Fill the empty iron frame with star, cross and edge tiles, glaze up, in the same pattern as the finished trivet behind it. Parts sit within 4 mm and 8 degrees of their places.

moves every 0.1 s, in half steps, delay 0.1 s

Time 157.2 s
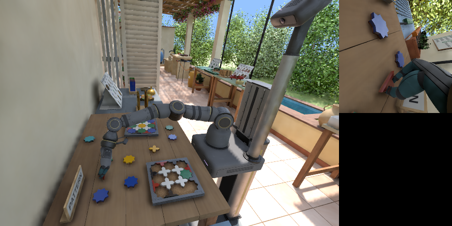C525 R434633373461591489527500404006t513525605i513551606m505537556e513583436

R542450491500520500500
R560462488500530500500
R579476484500538500500
R589488485500544500500
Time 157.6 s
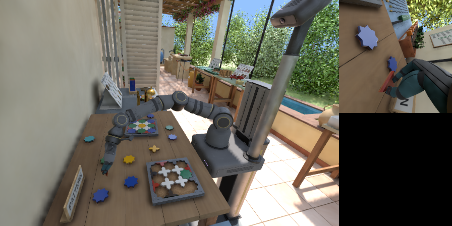C525 R440626371459591494515501401005t513525605i513551606m505537556e515572443

R595494483498546498500
R597500483498546498500
R597502483500546498500
R595504483500548498500
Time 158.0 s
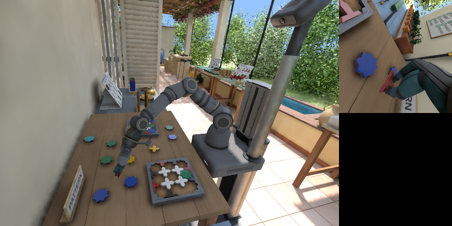C525 R456625369459591504489500401005t513525605i513551606m505537556e525553444

R591500485500546500500
R582498487500544500500
R576494488500540500500
R570494488500538500500
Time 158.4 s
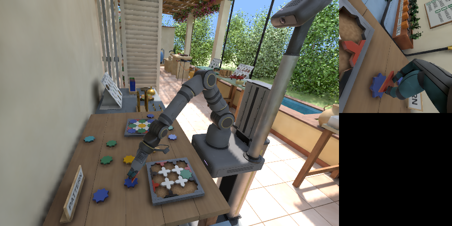C525 R471626366462591515464500407005t513526605i513551606m505537556e542538429

R568494486500538500500e603482421
R568494486500538500500
R575496484500542500500
R581496485500544500500
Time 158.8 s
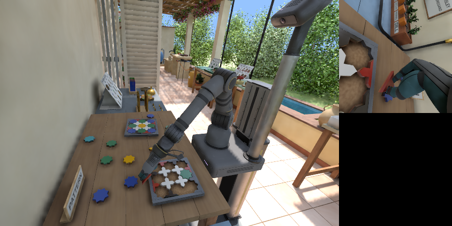C525 R483625364466592522445500416005t513526605i513551606m505537556e559534416

R587496483502546502500
R587496483502548502500
R589498483502548502500
R589498483502550502500
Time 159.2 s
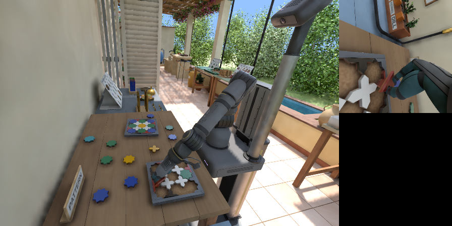C525 R497625362473592530426500433005t513526605i513551606m505537556e575535408

R591500485502548500500
R591504485502548500500
R586510487500546500500
R576516486500542500500
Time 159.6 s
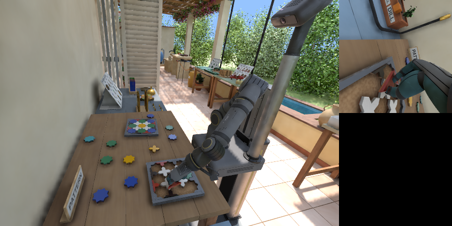C525 R512625359482591536410500456005t513526605i513551606m505537556e586537405

R562516490500534500500
R544514493502524498500
R526506497
hold
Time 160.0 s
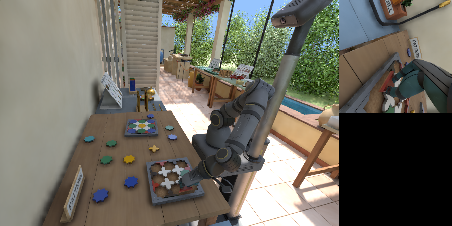C525 R523628357489591539404500474005t513526605i513551606m505537556e592541402

R502500500500502500500
hold
hold
R498504500500502500500
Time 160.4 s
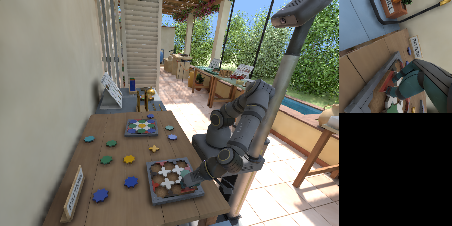C525 R524628357490591540403500475005t513526605i513551606m505537556e592541401

R496508500500506500500t502507498
R496516500
R496520502
R498520502
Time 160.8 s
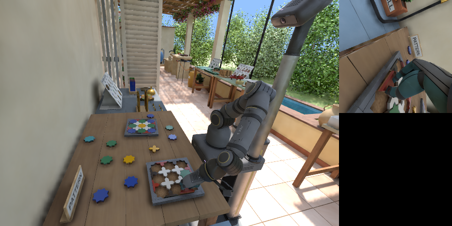C525 R524630357491591540403500478006t514525605i513550606m505537556e592542400

R498518502
hold
hold
Ri500493498
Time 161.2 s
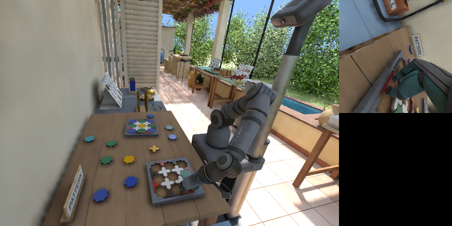C525 R524633357491591540402500478005t513526605i513551606m505537556e592544398

Rt502506499m500500501
hold
Ri501494498
Rt501503499i500497499
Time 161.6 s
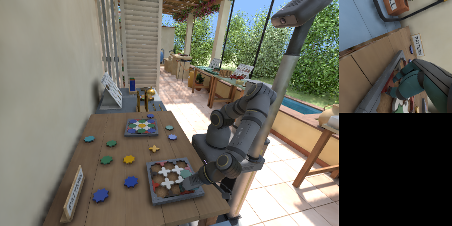C525 R524633357491591540403500478006t513525605i513551606m505537556e592544398

Rt500501500i500501500m500500499
Rt500499500
Rt500498500i500502500
Rt500498500
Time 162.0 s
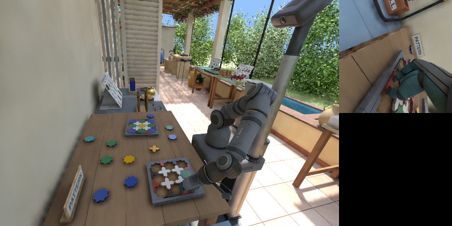C525 R524633357491591540403500478008t512524605i513552606m505537556e592544398

Rt500497500i499503500
Rt500493499i499509499m500500502
Rt501488499i500513499m500499503
Rt500484499i500516499m500498504
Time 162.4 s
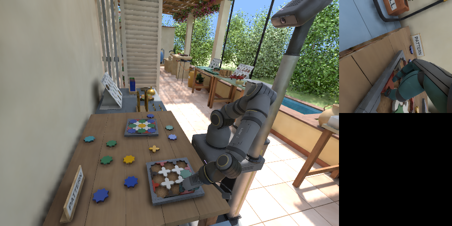C525 R524633357491591540403500478015t512519605i512557606m505537557e592544398

Rt500485500i500515500m500499503
Rt500491500i500510500m500501504
hold
hold
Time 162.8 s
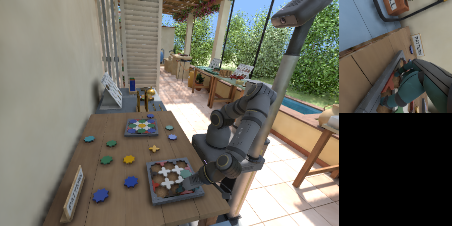C525 R524633357491591540403500478038t513504604i512574605m505536561e592544398

hold
R498492500
R498478500
R488466500498500500500
R472462499496500498500
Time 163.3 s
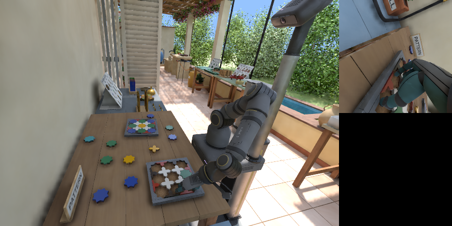C525 R524632357491591540403500478039t513504604i512575605m505537562e592544398

R444466498492498498500
R418474497488498498500
R396484495484498497500
R380490494482498495500
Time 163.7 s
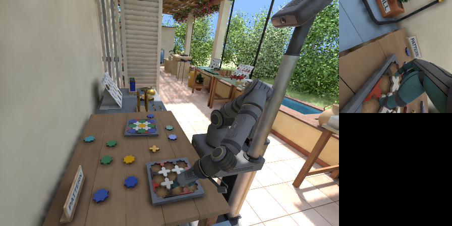C525 R517626356491593537403500477039t513504604i512575605m505537562e588541400

R372494494482496495500
R368496494482496495500
R368498494480496495500
R368498494480496495500
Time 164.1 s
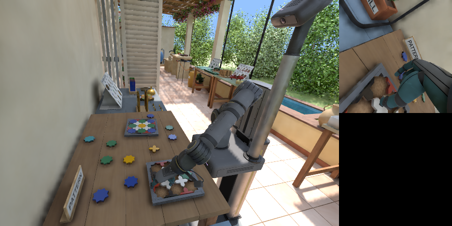C525 R497625354494596528403501476039t513504604i512575605m505537562e576543397

R368498494480496495500
R368498494480496497500
R368500494478496497500
R370500494478496495500
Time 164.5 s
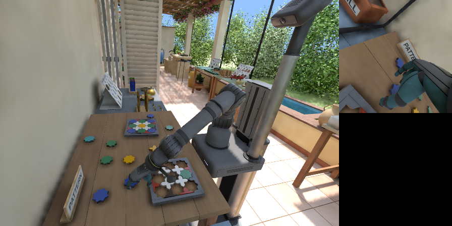C525 R476625353496598518403501474039t513504604i512575605m505537562e561547396

R372502494480496495500
R378504492480496495500
R392508495482498495500
R412508495486498498500
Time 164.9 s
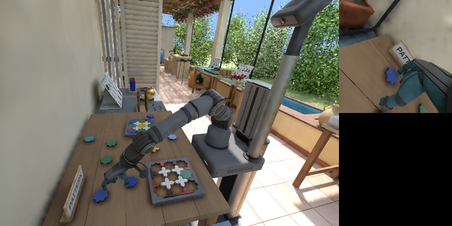C525 R455625351498600507404500472039t513504604i512575605m505537562e543555398

R438506498490498498500
R466504499
R486502500496500500500
hold
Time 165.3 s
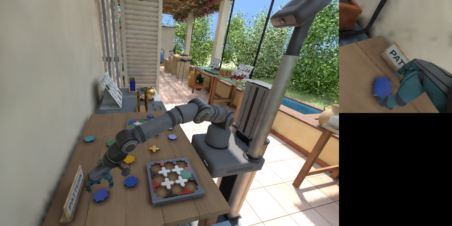C525 R443626350500600501404501471039t513504604i512575605m505537562e533566401

R500498500
hold
R500500502
R500512502
R500526502
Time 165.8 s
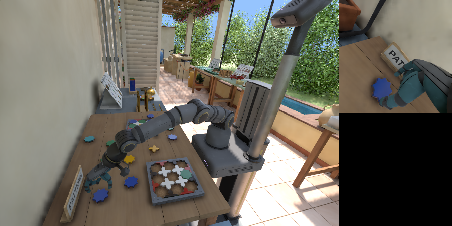C525 R442626350500600500404500471039t513504604i512575605m505537562e532566401

R500536502
R500540502
R500534502
R500524502
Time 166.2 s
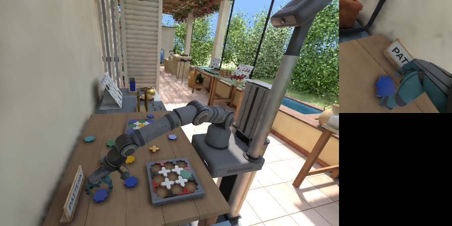C525 R442631350500600500404500471039t513504604i512575605m505537562e532568400

R500514502
hold
hold
hold
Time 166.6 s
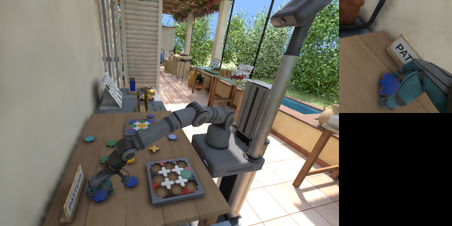C525 R442635350500600500404500471039t513504604i512575605m505537562e532569400

Rt500504500i500497500
Rt500507500i500495500
hold
Rt500505500i500495500
Rt500504500i500495500
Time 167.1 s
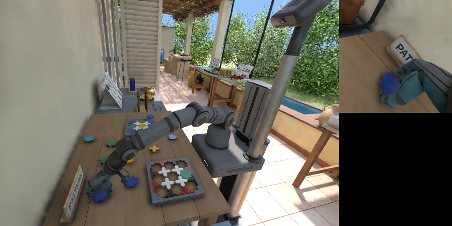C525 R442635350500600500404500471031t513509604i512570605m505537562e532569400

Rt500504500i500495500
Rt500501500i500498500
Rt501505500i501495500m500500499
R500496502t501508499i501492499m500500497
R500484502
R504470502t500509499i501491499m500500497
R518456503500496500500m500500497
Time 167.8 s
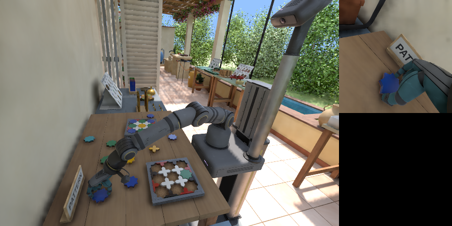C525 R442634350500600500404500471028t513511604i513567605m505537560e532569400

R538450505500492500500
R566456508500488500500m500500497
R590468509500484500500
R608480511500482500500
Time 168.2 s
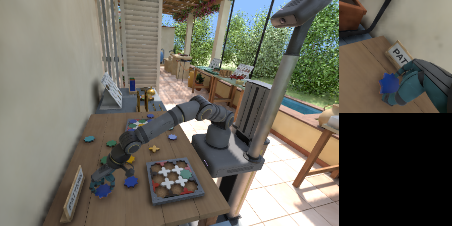C525 R447627350500600500405500468028t513511604i513567605m505537557e536560401

R620488512500480498500m500500498
R624494512500478498500
R626498512500478498500
R626500512500478498500m500501498
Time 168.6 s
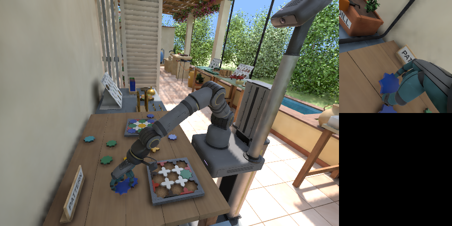C525 R466625352499600500409499458028t513511604i513567605m505537555e547545406

R624500514502478498500
R620506514502480498500
R610512511502480498500
R592516509500484498500
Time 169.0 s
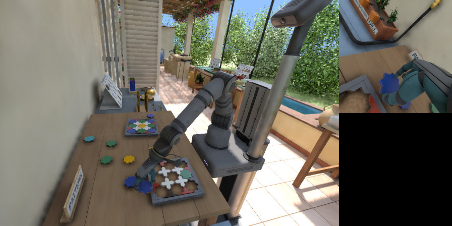C525 R486625354499600500415499447028t513511604i513567605m505538553e558536412

R570514506500488498500
R542508505
hold
R506500502
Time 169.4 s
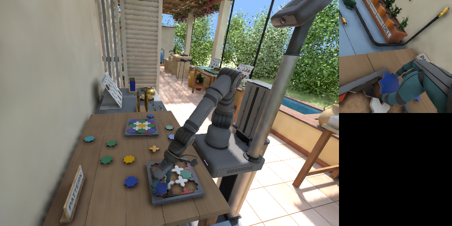C525 R499627355500600500420500440028t513511604i513567605m505538553e564533415

hold
hold
Rt502509499i500492499
R498500502500498500500
R498502502
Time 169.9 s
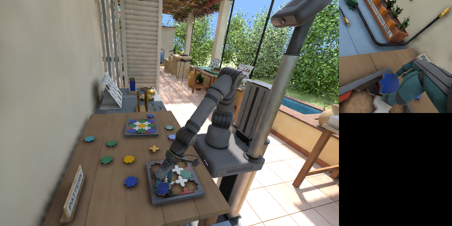C525 R500628355500600500420500440028t513511604i513567605m505538553e565533415

R498506502
R500510502
R500512502
R500512502t500509499
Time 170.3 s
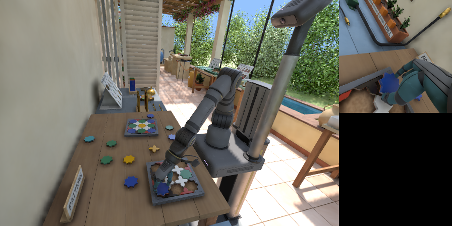C525 R500629355500600500420500440028t514512604i512567605m505538553e564533415

R498508502
hold
hold
hold
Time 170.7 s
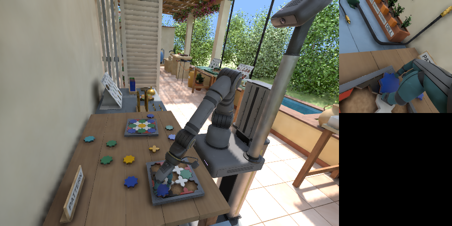C525 R500630355500600500420500440028t514512604i512567605m505538553e564533414

R500500502t499506500i500494500
Rt500502500i500498500
Rt500499500i500501500
Ri500501500
Rt500498500i500502500
Rt500497500i500502500
Rt500493500i500505500m500500501
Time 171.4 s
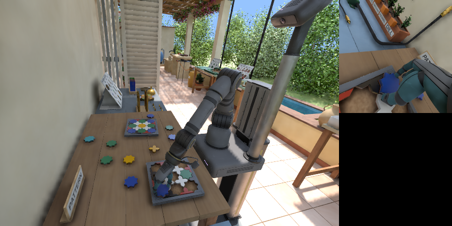C525 R500630355500600500420500440030t514510604i512569605m505538553e564533414

Rt500492500m500499505
Rt499493500m500498506
Rt499497500m500499506
R498496500t499500500m500500505
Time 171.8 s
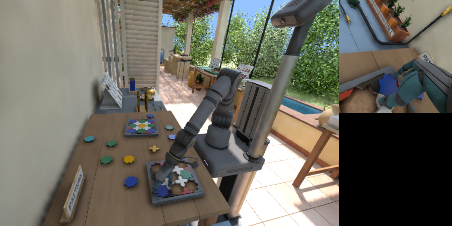C525 R500630355500600500420500440039t513503604i512574605m505537557e564533414

R498484500t500502500i501501500
R496472504
R486470516t500501500m500500501
R471476531500502500500m500500501
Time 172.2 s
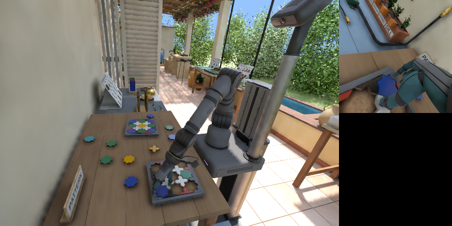C525 R500629355500600500420500440039t513504604i513575605m505537561e564533415

R448484550500504500500
R432490568500506500500
R419494582500508500500
R411496589500508500500
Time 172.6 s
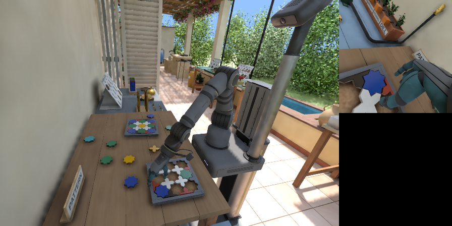C525 R494625362500600500419500441039t513504604i513575605m505537562e561532420

R407498593500508500500
R405498595500508500500
R405500595500508500500
R405498595498508500500
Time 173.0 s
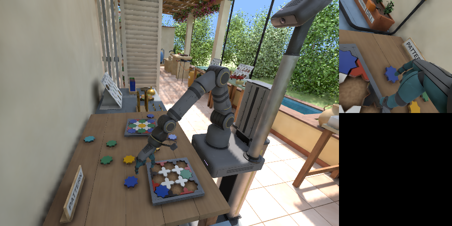C525 R479625376500600501417500445039t513504604i513575605m505537562e553532426

R407498595498508500500
R407498595498508500500
R407498595500508500500
R407500595500508500500
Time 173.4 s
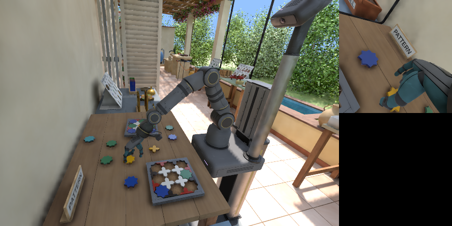C525 R463625392500600500414500448039t513504604i513575605m505537562e545535434

R405500595500508502500
R407500595500508502500
R407500595500510502500
R407500595500510500500
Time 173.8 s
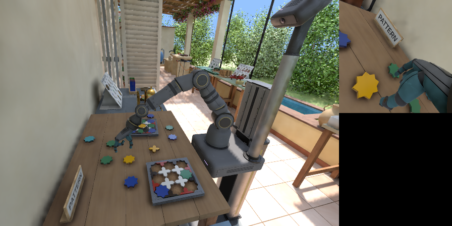C525 R448625407500600500412500452039t513504604i513575605m505537562e536541440

R411502591500508500500
R417506583500508500500
R432508570
R446508554500506502500
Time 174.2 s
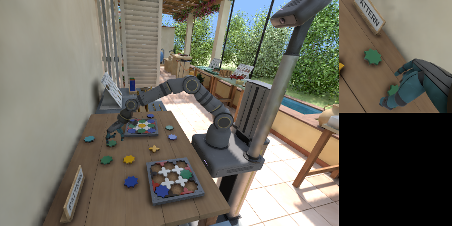C525 R433625422501600500410501456039t513504604i513575605m505537562e527550444

R467504533
R484502515
hold
hold
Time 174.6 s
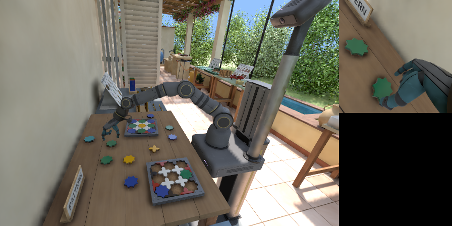C525 R426626429500600500409500459039t513504604i513575605m505537562e523556446

hold
R500512500
R500526500
R500538500
R500540500
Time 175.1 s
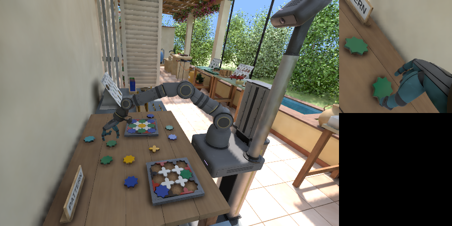C525 R426628429500600500409500459039t513504604i513575605m505537562e523557447

R500534500
R500526502
R500514502
hold
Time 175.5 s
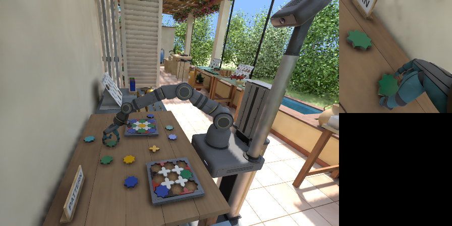C525 R426634429500600500409500459039t513504604i513575605m505537562e521559447

hold
hold
Rt500503500i500497500
Rt500505500i500495500
Rt500505500
